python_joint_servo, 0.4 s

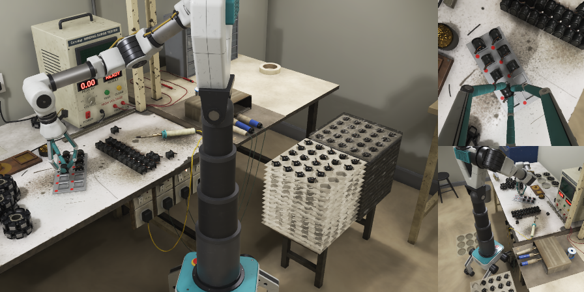R joints 52 10 -64 59 -135 93 82, 542 -22 821, -8 -16 -98, -77 64 -4, 16, tips 0 -19 199, 5 3 198, -17 9 199. Torso joints 513. Base. Camera -202 1388 1785, 12 -85 -51, -99 -14 0
arm.servo_j([0.899, 0.176, -1.120, 1.022, -2.352, 1.622, 1.436])
arm.gripper.move(0.016)
arm.move_thumb(0.000, -0.019, 0.199)
arm.move_index(0.005, 0.003, 0.198)
arm.move_middle(-0.017, 0.009, 0.199)
torso.move(0.513)
base.move(0.000, 0.000, 0.000)

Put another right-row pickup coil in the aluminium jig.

arm.servo_j([0.894, 0.158, -1.119, 0.982, -2.365, 1.595, 1.453])
arm.gripper.move(0.002)
arm.move_thumb(0.000, -0.012, 0.197)
arm.move_index(0.001, 0.001, 0.197)
arm.move_middle(-0.008, 0.001, 0.195)
